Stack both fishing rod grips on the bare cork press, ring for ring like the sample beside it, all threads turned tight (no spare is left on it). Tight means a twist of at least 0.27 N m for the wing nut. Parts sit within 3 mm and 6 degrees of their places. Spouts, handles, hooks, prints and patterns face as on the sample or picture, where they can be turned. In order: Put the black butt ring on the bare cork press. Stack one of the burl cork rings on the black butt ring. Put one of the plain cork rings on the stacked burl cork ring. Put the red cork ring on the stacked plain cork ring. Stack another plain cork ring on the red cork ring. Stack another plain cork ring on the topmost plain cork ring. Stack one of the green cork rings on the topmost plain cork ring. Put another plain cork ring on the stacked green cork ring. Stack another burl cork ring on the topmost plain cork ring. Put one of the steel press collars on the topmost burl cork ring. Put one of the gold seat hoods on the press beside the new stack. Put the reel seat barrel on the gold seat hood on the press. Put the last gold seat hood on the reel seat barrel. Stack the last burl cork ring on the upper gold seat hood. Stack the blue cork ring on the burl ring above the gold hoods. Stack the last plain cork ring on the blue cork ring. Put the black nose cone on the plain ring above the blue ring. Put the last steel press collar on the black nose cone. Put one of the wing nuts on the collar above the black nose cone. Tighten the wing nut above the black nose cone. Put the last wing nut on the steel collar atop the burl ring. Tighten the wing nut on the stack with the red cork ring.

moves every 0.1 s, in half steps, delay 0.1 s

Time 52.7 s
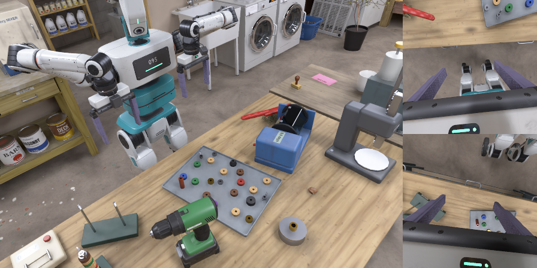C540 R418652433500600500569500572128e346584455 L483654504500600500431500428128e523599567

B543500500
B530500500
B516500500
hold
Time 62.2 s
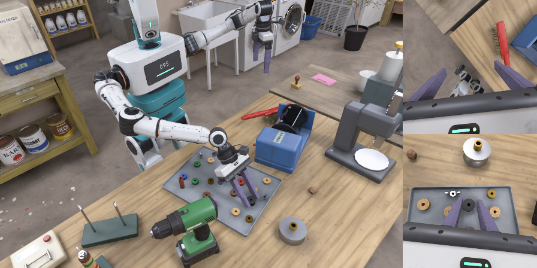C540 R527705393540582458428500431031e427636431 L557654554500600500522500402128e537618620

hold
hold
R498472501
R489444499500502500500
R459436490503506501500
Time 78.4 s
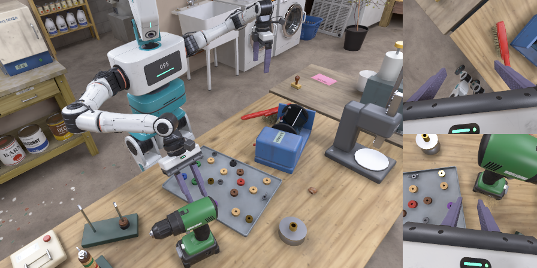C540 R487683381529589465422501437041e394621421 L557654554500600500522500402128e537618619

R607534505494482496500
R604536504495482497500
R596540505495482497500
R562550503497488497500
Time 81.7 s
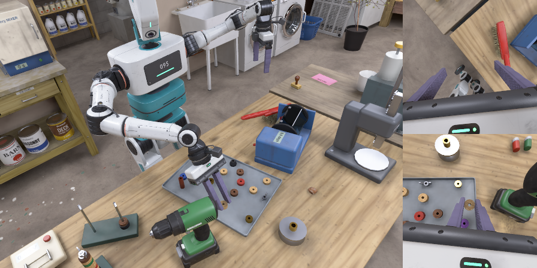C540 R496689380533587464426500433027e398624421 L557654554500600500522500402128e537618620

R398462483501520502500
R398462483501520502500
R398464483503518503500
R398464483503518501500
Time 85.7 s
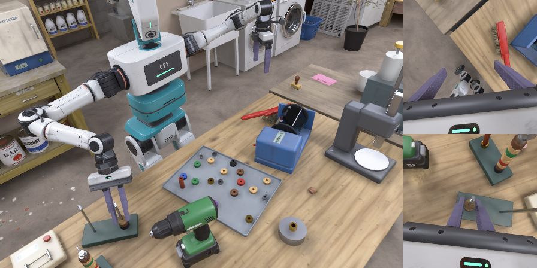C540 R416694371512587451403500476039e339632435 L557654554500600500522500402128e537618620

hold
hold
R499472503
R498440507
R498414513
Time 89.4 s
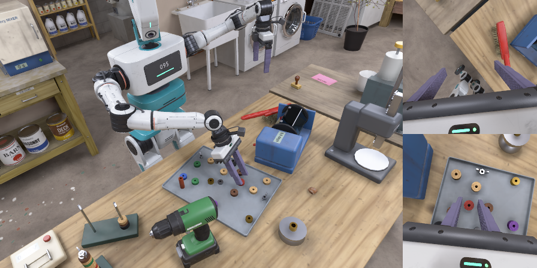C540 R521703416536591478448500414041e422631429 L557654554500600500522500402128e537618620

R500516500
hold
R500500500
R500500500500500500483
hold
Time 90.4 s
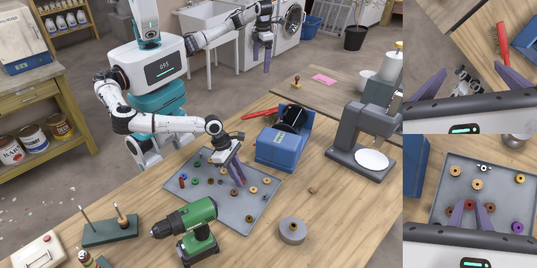C540 R521706416536591478448500414027e422632429 L557654554500600500522500402128e537618620

hold
R497472499
R491444497500502500500
R460436486503510501500
R427444475503516503500e438462478
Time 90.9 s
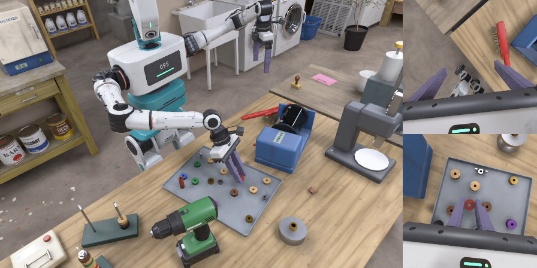C540 R517696415535591477446500416027e418627427 L557654554500600500522500402128e537618620

R407454467503520503500e423462477
R400464465503522503500
R398468466503522503500
R398468466501522502500
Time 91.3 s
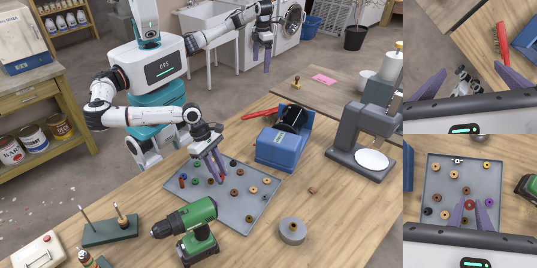C540 R496687407530592473433501426027e400621422 L557654554500600500522500402128e537618620

R398468466501522502500
R400466465501522504500
R400466465501522504500
R398468466501522502500
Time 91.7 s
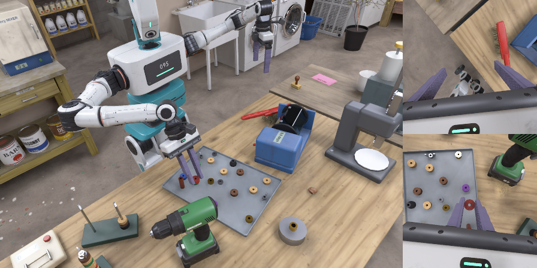C540 R476681400525592470423500436027e386619421 L557654554500600500522500402128e537618620

R398468466500522500500
R398466466501522502500e425496516
R400466465501522502500
R400468465498522501500
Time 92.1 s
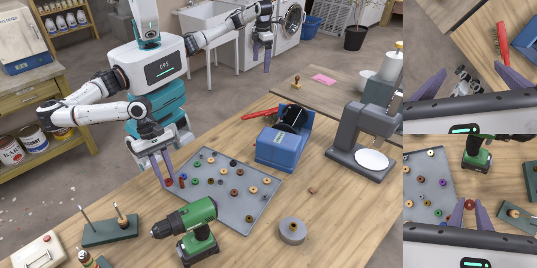C540 R451672391519592466412500452027e364619424 L557654554500600500522500402128e537618620

R398468466498522501500
R398468464498522501500
R398474464498522501500
R401486467498522501500
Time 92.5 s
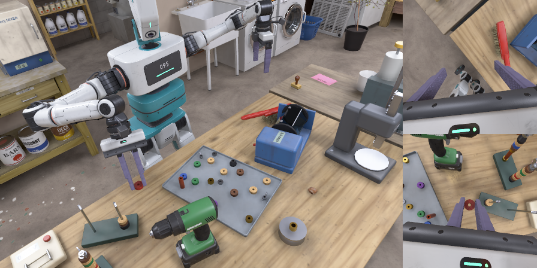C540 R429666383514591462406500467027e350623429 L557654554500600500522500402128e537618620

R415498473498518501500
R436506479496514501500
R467506488
R490502495
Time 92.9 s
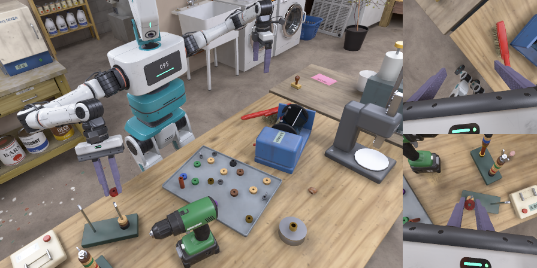C540 R415666378510591459403500477027e342627433 L557654554500600500522500402128e537618620

hold
hold
R503504489
R505506477
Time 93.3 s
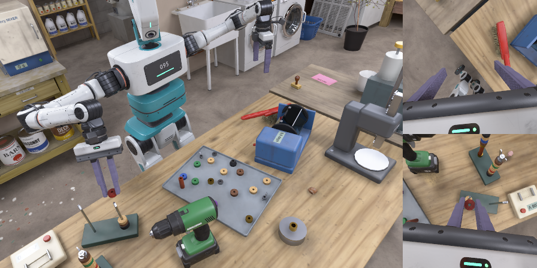C540 R415666377509591459403500477027e342627433 L557654554500600500522500402128e537618620

R508508472
R508508472
R503508484
R501508496499500498500
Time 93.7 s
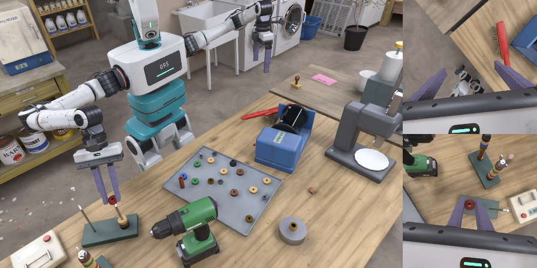C540 R416668372509591459403499477027e345627432 L557654554500600500522500402128e537618620

R500510500
R500512500
hold
hold
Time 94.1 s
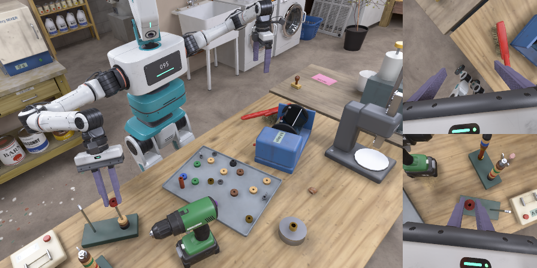C540 R416670372510591459403500477027e344627432 L557654554500600500522500402128e537618620

hold
R500524500
R500550500
R500570500
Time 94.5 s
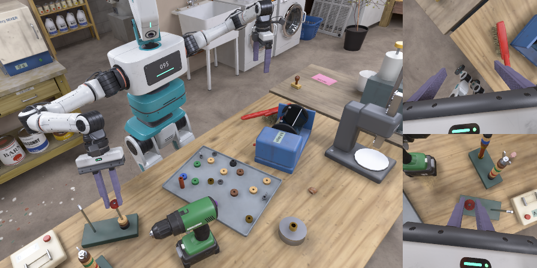C540 R416675371510591459403500477027e343628432 L557654554500600500522500402128e537618620

R500580500
R500572500
R500554500500500500514
R501530502
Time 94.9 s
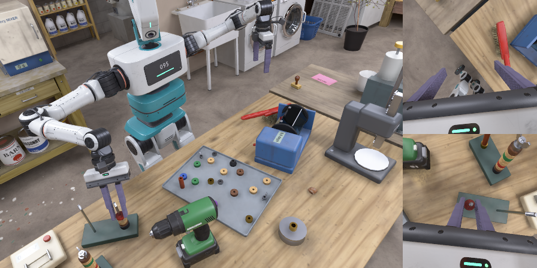C540 R416690371510591459403500477027e342631433 L557654554500600500522500402128e537618620

hold
hold
hold
hold
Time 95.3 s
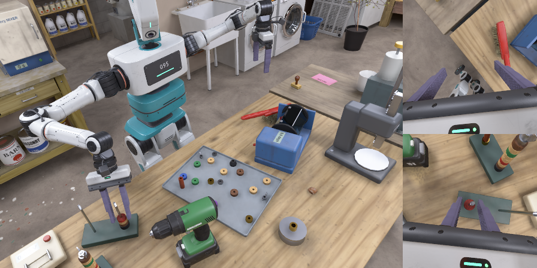C540 R416692372510591459403500477041e342631433 L557654554500600500522500402128e537618620

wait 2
R499474503
R498446507
R499420511e501484502
R501408515e508480498
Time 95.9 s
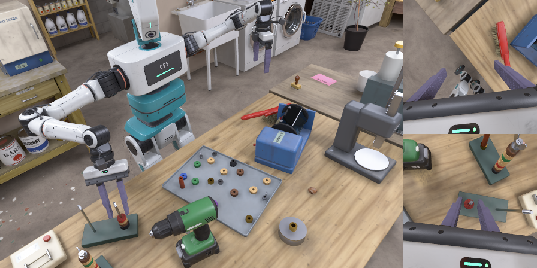C540 R416681373510591459403500477041e342629433 L557654554500600500522500402128e537618620

R516408522502496499500e513476494
R533422531503490501500e525476486
R559456540503484503500e534476481
R579496548503480503500e541478478
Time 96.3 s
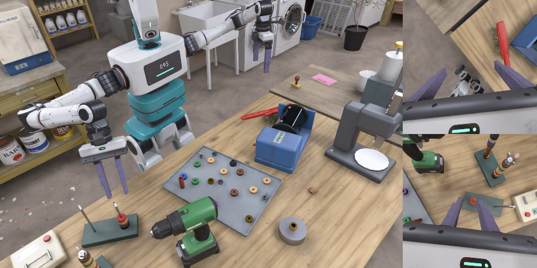C540 R423665380512591461405500470041e347624431 L557654554500600500522500402128e537618620

R588516551503478501500e543484478
R589526553502478499500e544486480
R588530551502478499500e546484481
R587530549502476499500
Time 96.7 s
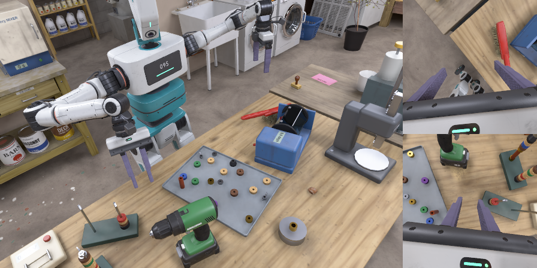C540 R442670392518592464411499455041e357620426 L557654554500600500522500402128e537618620

R588530551502476499500
R586528552502476499500
R586528552502478499500
R586528550499478498500
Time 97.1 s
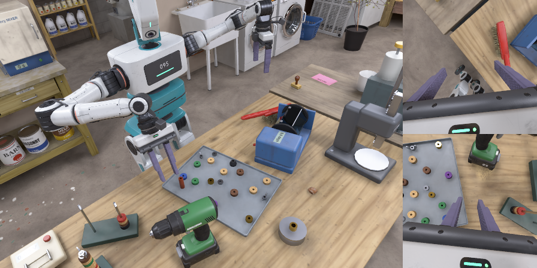C540 R461676403523592469420500439041e371619422 L557654554500600500522500402128e537618620

R587528549499476498500e566492491
R586528552499476498500
R586528552499478498500
R586528552499478496500
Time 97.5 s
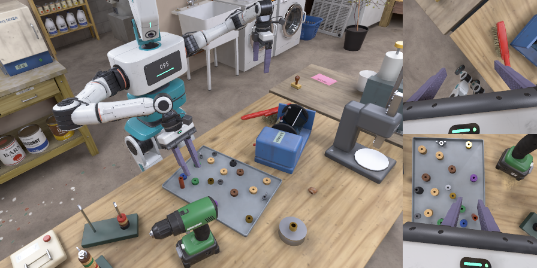C540 R480683415529592473432500427041e387618421 L557654554500600500522500402128e537618620

R586528552499476496500
R586528550499478496500
R583532549499478496500e568508509
R574538546499480496500
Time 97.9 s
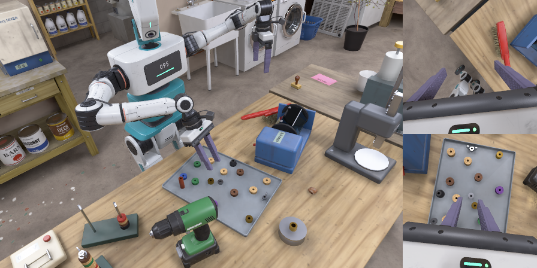C540 R499690427535591478446500416041e403620423 L557654554500600500522500402128e537618620

R545546529499488498500
R518548511499494498500
R503530501499498498500
hold
